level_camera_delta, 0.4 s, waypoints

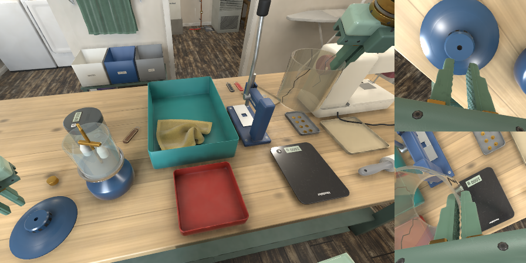R 319 190 396, 4 92 40, 100 -1 -8, 5. L -427 420 173, -2 100 1, 69 0 72, 17. Base. Head -14 46. Camera 553, 0 72 70, 100 0 0

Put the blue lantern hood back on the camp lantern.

R500499500500500500495 L498539498498497499500 B500500500
